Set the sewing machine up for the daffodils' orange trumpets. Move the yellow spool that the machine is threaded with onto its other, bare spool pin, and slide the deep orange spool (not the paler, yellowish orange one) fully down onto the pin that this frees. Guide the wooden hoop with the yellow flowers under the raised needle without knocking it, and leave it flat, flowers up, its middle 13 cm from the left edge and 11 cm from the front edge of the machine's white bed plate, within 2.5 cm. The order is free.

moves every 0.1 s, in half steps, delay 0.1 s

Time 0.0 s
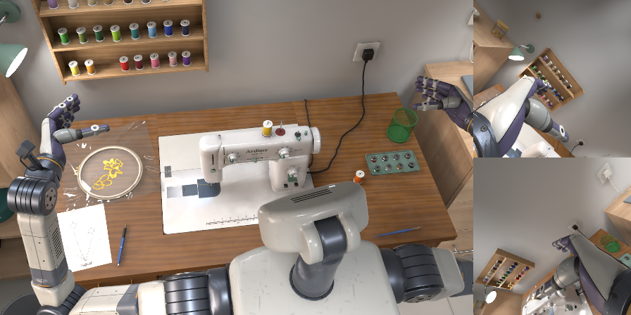C554 R616730467406513532534518592096t515488623i521606624m504606625r487607622l472604602e663777369 L421708429572507569569495428096t515512623i521394624m504394625r487393622l472396602e406781346

hold
Lt507496501i500497499m500499500
Lt537474501i501491496m500491499r500496499
Lt558443487i503475486m500478495r499487495l497496497
Lt549419467i505470479m500461483r497472485l494491493
Lt509413453i504473478m500465479r496470480l490484486
Lt486439464i503484485r496479484l491484485
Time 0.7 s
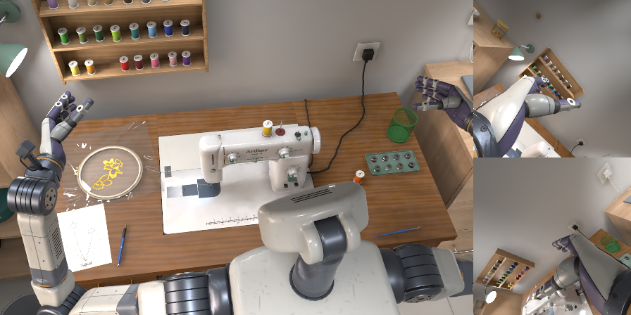C554 R616730467406513532534518592096t515488623i521606624m504606625r487607622l472604602e663777369 L421708429572507569569495428073t574459612i524373613m504369620r486378616l470393601e406780346

Lt480469481i501495495m501492492l494492492
Li499501501m500499499r499498498
Lt495506506i493526520m500521515r500511509l499501501
Lt493521512i491558527m499575519r503551521l502524513
Lt484536511i493579519m501601484r506590498l511563507
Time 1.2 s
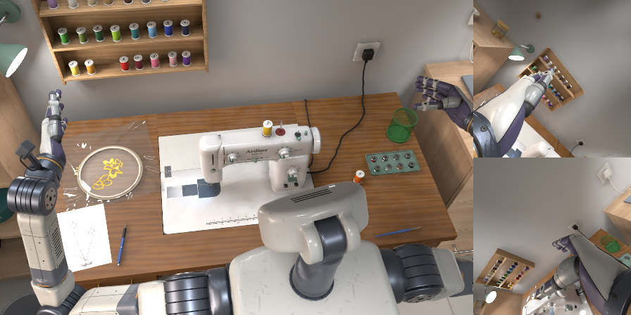C554 R616730467406513532534518592096t515488623i521606624m504606625r487607622l472604602e663777369 L421708429572507569569495428025t558399578i524366607m504353608r483360603l461382591e406780346

Lt472544500i497561506m503578454r507585459l515575477
Lt473536494i500533497m502533455r504547450l511550456
Lt482522494l507516464
Li500504499m500501494l503501484
Lt495503496i500503499r500500495
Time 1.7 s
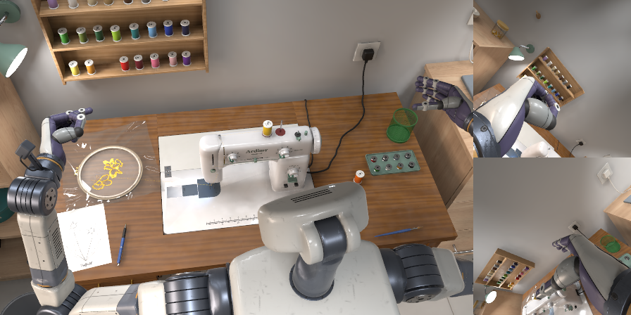C554 R616730467406513532534518592096t515488623i521606624m504606625r487607622l472604602e663777369 L421708429572507569569495428000t527453585i517448626m506456576r490460571l477461564e406781346

L498512506499500502500
L497530515497498505500t498501498i500502499
L495556525492498509500
L495580535489496512500
L492592543488496514500
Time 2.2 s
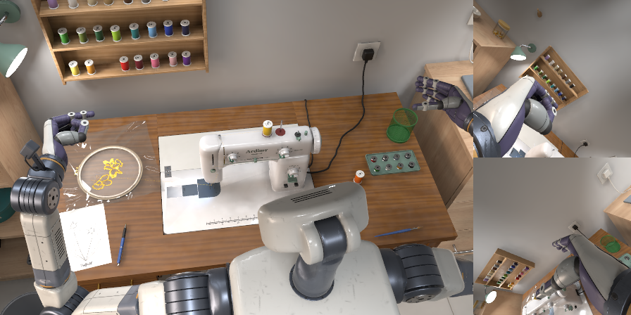C554 R616730467406513532534518592096t515488623i521606624m504606625r487607622l472604602e663777369 L420714432571512569570495429000t522456580i517452624m506457574r490460567l478462560e407783345

L492594543487496515500
L492594543485496514500
L492596543485494514500
L492594543487494515500
L492594543487496515500
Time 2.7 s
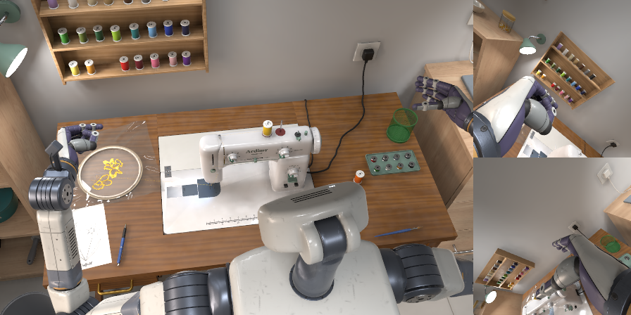C554 R616730467406513532534518592096t515488623i521606624m504606625r487607622l472604602e663777369 L418739443566529569573496432000t522456580i517452624m506457574r490460567l478462560e412791342

L492594543485496514500
L492594543485494514500
L491596545487494515500
L492594543488496514500
L494594544488496514500
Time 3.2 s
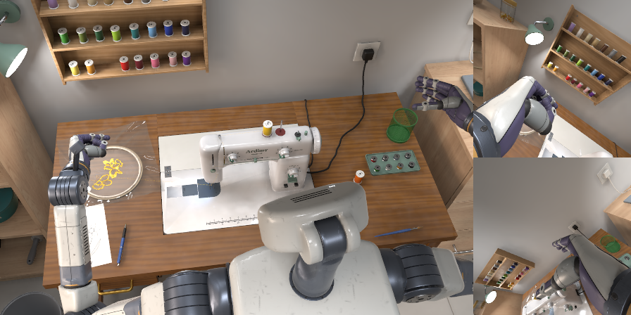C554 R616730467406513532534518592096t515488623i521606624m504606625r487607622l472604602e663777369 L415765455558545567576498435000t522456580i517452624m506457574r490460567l478462560e415794341

L492592543487494515500
L492594543487494515500
L494594544487496515500
L494596544487496515500
L494594544487494515500
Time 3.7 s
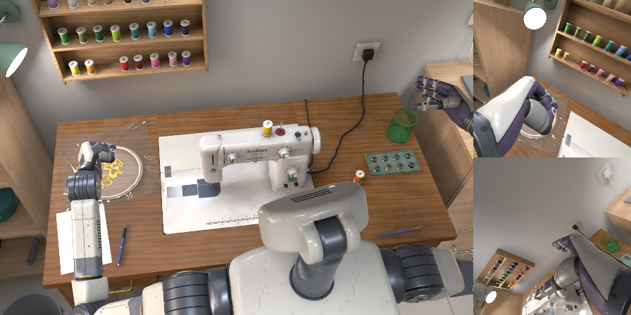C554 R616730467406513532534518592096t515488623i521606624m504606625r487607622l472604602e663777369 L413790466549560563578501438000t522456580i517452624m506457574r490460567l478462560e419798346

L494594544485494514500
L497594544486494513500
L502594543488496514500
L509598540489496512500
L513592538492496512500
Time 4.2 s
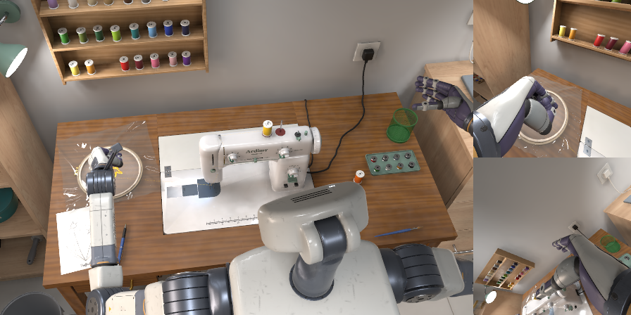C554 R616730467406513532534518592096t515488623i521606624m504606625r487607622l472604602e663777369 L412816478538573557580504441000t522456580i517452624m506457574r490460567l478462560e426802356

L514580532494496508500
L513560524495498507500
L510546517497498505500
L506526509498498503500
hold
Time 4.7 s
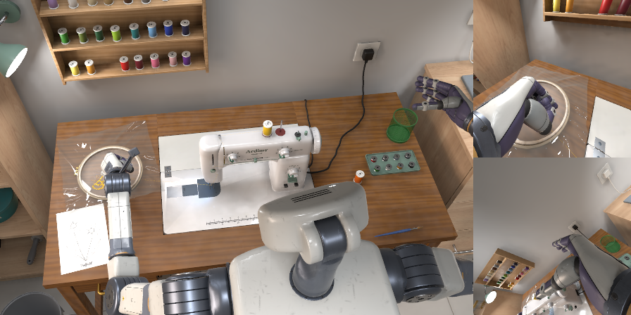C554 R616730467406513532534518592096t515488623i521606624m504606625r487607622l472604602e663777369 L414835485532578554581507442000t522456580i517452624m506457574r490460567l478462560e435805363

L500502500
L500500500
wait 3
L502502501
L503506502
L504510505
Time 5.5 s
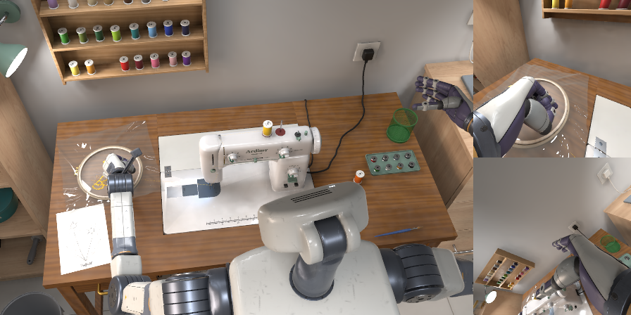C554 R616730467406513532534518592096t515488623i521606624m504606625r487607622l472604602e663777369 L415837486531579553582507443000t522456580i517452624m506457574r490460567l478462560e436805364

L504512505
L503512502
L503510502
L503510502
L504510505
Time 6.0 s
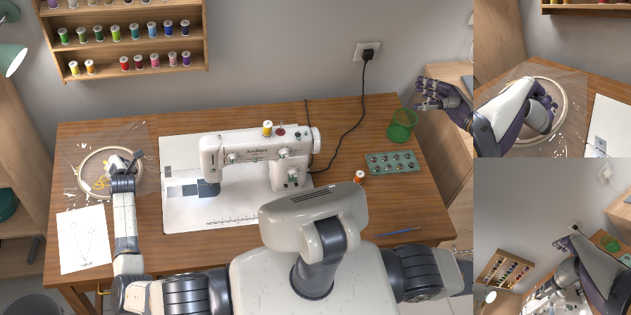C554 R616730467406513532534518592096t515488623i521606624m504606625r487607622l472604602e663777369 L416840487531579553582507443000t522456580i517452624m506457574r490460567l478462560e437806365

L504510505
L505510503
L503510502
L502510501
L502510501
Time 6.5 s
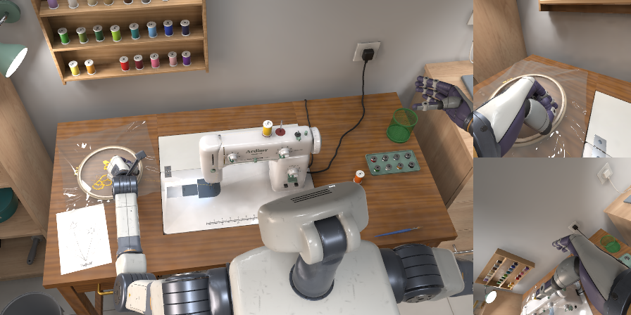C554 R616730467406513532534518592096t515488623i521606624m504606625r487607622l472604602e663777369 L417843488531579553582507443000t522456580i517452624m506457574r490460567l478462560e438806366

L500512500
L500512500
L500512500
L500512500
L500510500
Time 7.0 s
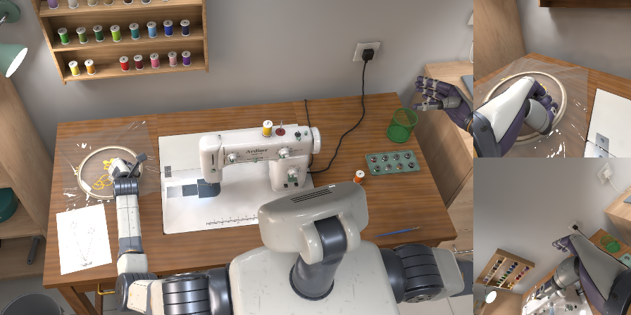C554 R616730467406513532534518592096t515488623i521606624m504606625r487607622l472604602e663777369 L417846488531579553582507443000t522456580i517452624m506457574r490460567l478462560e439807367

L500510500i499497501
L500500500
hold
hold
hold
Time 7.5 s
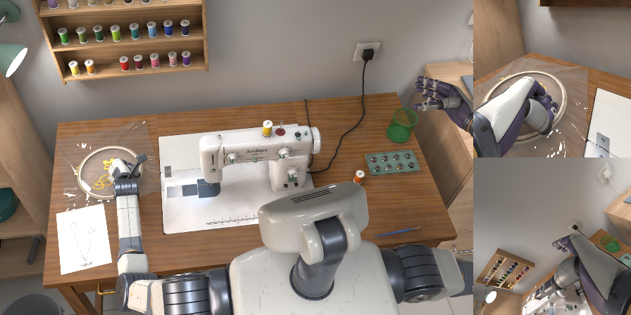C554 R616730467406513532534518592096t515488623i521606624m504606625r487607622l472604602e663777369 L417846488531579553582507443000t522456580i517451625m506457574r490460567l478462560e439807367

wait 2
Li500499500
hold
L511502502
L526500501500502500500i501504499
L544500496
L554500489498504499500i501505498
L565500479500506500500i499499500
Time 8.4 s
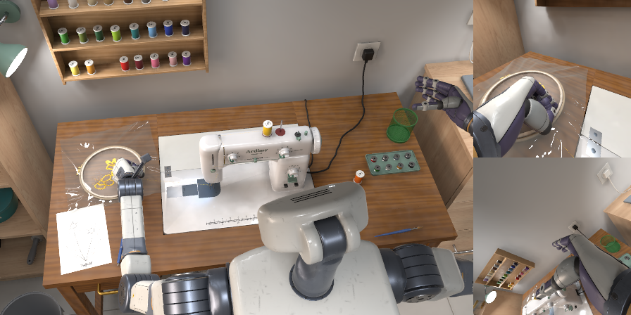C554 R615730467406513532534518592096t515488623i521606624m504606625r487607622l472604602e663777369 L422846487531579553581507442000t522456580i518452624m506457574r490460567l478462560e442808366

L577500473500506500500i499499501
L584500466500506500500i499495502
L582500462500508500500
L579500460500508500500i500499500
L577500456500506500500i500503499e525518454
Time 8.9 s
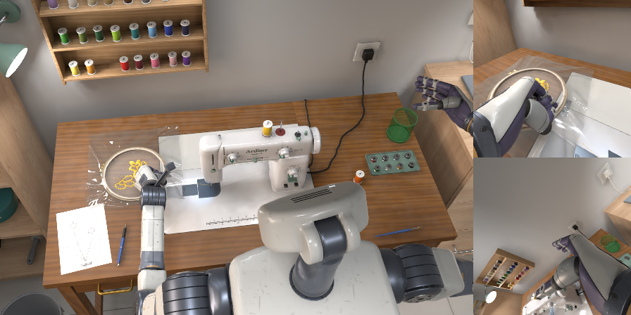C554 R616730467406513532534518592096t515488623i521606624m504606625r487607622l472604602e663777369 L442846480534579551578507438000t522456580i517449625m506457574r490460567l478462560e450815357

L573502451500506500500e522516450
L571502447501508498500e525514447
L563500444499506497500i500499500
L557500445498506499500i500501500
L552500449i500498501
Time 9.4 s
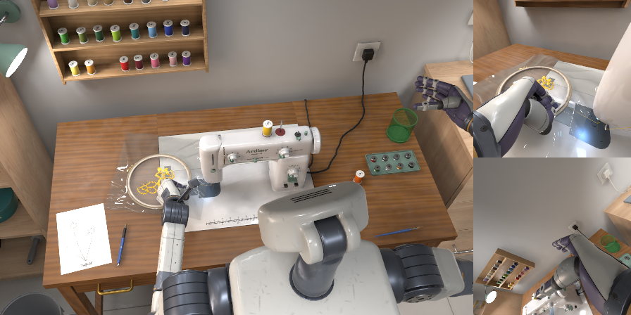C554 R616730467406513532534518592096t515488623i521606624m504606625r487607622l472604602e663777369 L461846466537579549574506433000t522456580i517452625m506457574r490460567l478462560e457819343

L550500449e520506453
L550500456i500502499e504502459
L551500462e507500466
L552502470e507500476
L556502475i500498501e509500484
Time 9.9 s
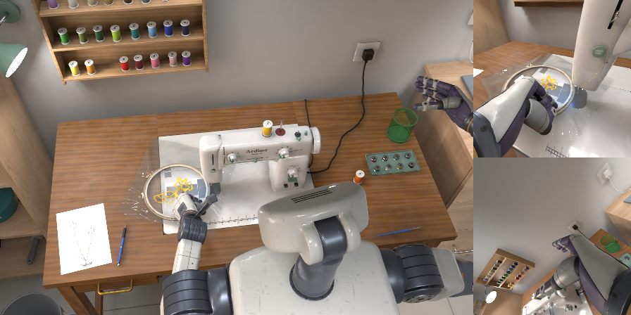C554 R616730467406513532534518592096t515488623i521606624m504606625r487607622l472604602e663777369 L474846454538579548573506432000t522456580i517452624m506457574r490460567l478462560e462820332

L556500485i500500501e503500495
L559500492i500499501e495500507
L554500499i500502500e489500516
L545500502i500501500e499500516
L534500504i500502499e505502513
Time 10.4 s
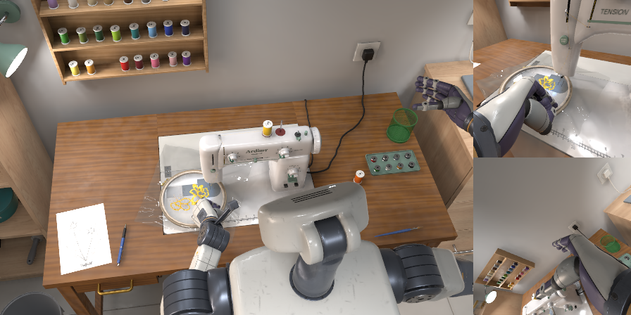C554 R616730467406513532534518592096t515488623i521606624m504606625r487607622l472604602e663777369 L489846450538579548573506432000t522456580i517450625m506457574r490460567l478462560e462821331

L523500501i500502500e500500510
L512500501i500501500e495500507
hold
hold
hold
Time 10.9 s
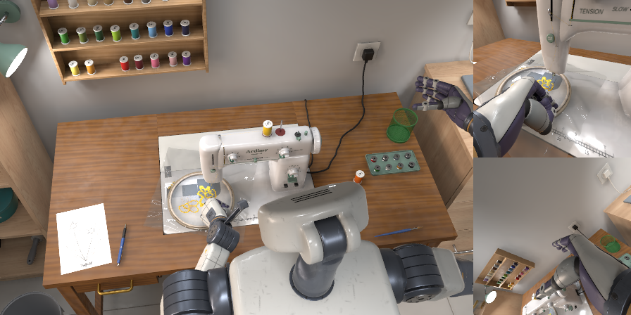C554 R615730467406513532534518592096t515488623i521606624m504606625r487607622l472604602e663777369 L494846450538579548573506432000t522456580i517453624m506457574r490460567l478462560e462821334

R483506503501496496500t500508501i500493501m500492500r500492500l500494503 L498488499
R465514508502490489500t500512501i500488501m500488500r500488500l500491505 L494474498
R444524510505482482500t500513501i500486501m500488500r500488500 L491456496
R430530513506478477500t500512500i500489500m500488500r500488500l501494503 L489438495500502500500
R419534515507476476500t500512500i500489500m500488500r500488500l501491503 L487416491501514496500e448488515
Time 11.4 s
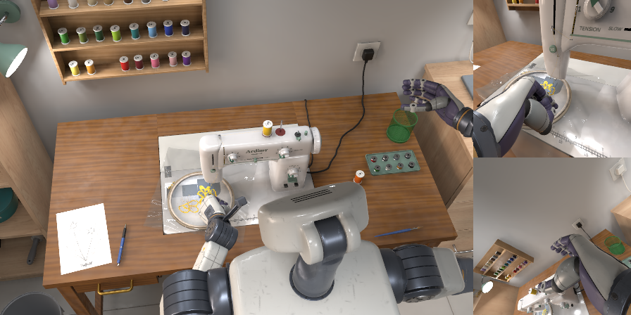C554 R607734468405521524527513595077t515501624i521592626m504594625r488594622l472596607e663775371 L493839450538579548573506432000t522456580i517453624m506457574r490460567l478462560e461820334

R419534515505476475500t500512500i500489500m500488500r500488500l501490502 L485404487500526493500e418478521
R419532515505474475500t500512500i500489500m500488500r500488500l500488501 L483398486501534491500e407468526
R419532515505474475500t500505500i500499500m500499500r500495500l499495499 L486396485501534491500e409462530
R419534515507476476500t501518497i500492499m500496499r500495500l499495498 L486396485500534490500e412458536
R419534515507476476500t500502500i500497500m500496500l499499499 L487398486500534490500e418454538
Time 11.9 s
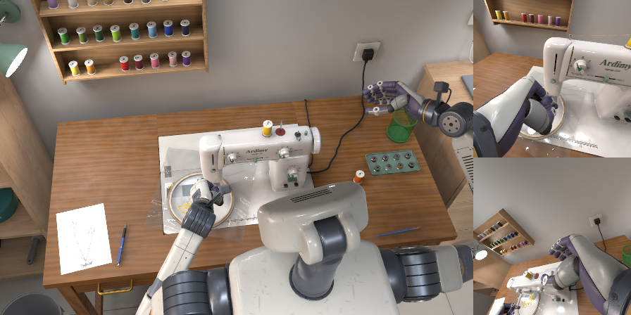C554 R586743472409542504506504600048t515517624i521579626m504580625r488578622l473580610e662769383 L490813446553576538555503416000t522456580i517453624m506457574r490460567l478462560e443814340

R417534515507476473500t501509498i500492499m500494499l500498500 L487402486501534491500
R417532515507476473500t499494501i500501500m500498500 L488410489501530491500
R416534513507476476500i500501500 L491432492500522493500
R418534514507476476500 L495450494499516494500
R420534513507476476500 L498474496499510497500
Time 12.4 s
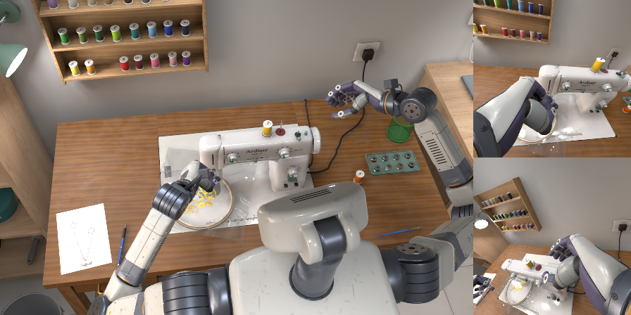C554 R564753475422562488484499599040t515520624i521574625m504575625r488575622l472578609e650771401 L488791442566572523533500406000t522456580i517453624m506457574r490460567l478462560e426803349

R420532513507476476500
R424530511506478477500
R436526509505482479500
R452520506503486485500
R468514504504490491500
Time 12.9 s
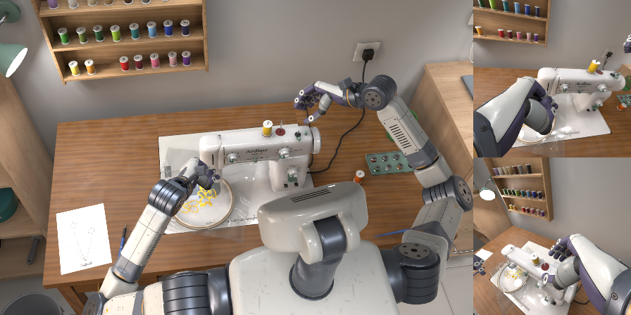C554 R546762478440577477464500593041t515519624i521575625m504575625r488575622l472578609e635770416 L487789442567571521530500405000t522456580i517453624m506457574r490460567l478462560e424801350

R483508503
hold
hold
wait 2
R486506503
R472512505
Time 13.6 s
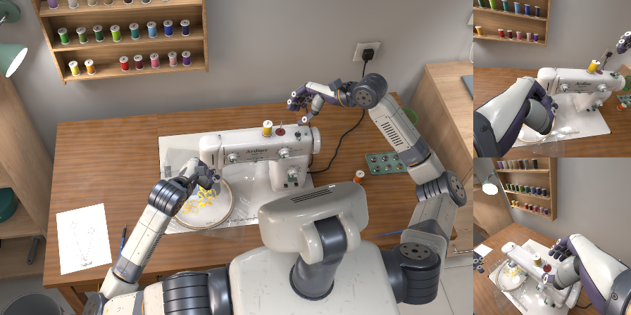C554 R543763478443579477462500592041t515519624i521575625m504575625r488575622l472578609e631770418 L488789442567571521530500405000t522456580i517453624m506457574r490460567l478462560e424801350

R454520510
R444524510
R442530511
R447534507
R461536504
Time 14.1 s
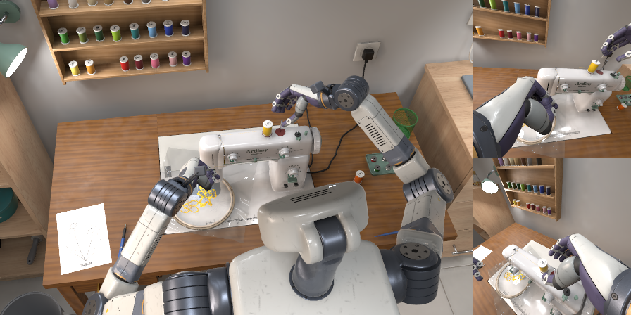C554 R532769480443579476462500592041t515519624i521575625m504575625r488575622l472578609e623772422 L487789442567571521530500405000t522456580i517453624m506457574r490460567l478462560e424801350

R477536501
R488534499
R494528498500500500500t500506500i500494500m500495500r500494500l500494500
R497520498t500512500i500488500m500489500r500488500l500488500
R497514498t500512500i500488500m500489500r500488500l500488500
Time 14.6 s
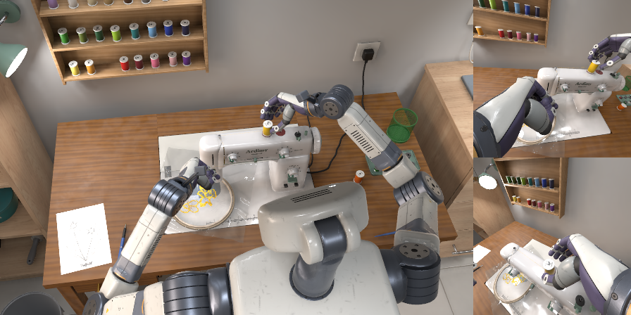C554 R525777481443579476462500592039t515520624i521573625m504574625r488574622l472576609e619776421 L488789442567571521530500405000t522456580i517453624m506457574r490460567l478462560e424801350

R498506499t500511500i500489500m500488500r500492500l500489500
R500502500t501502499i500498499m500501500l500496500
Rt501511496i500495498m500501499
Rt502521492i499491496m500499497
Rt502524492i499488496m500495498
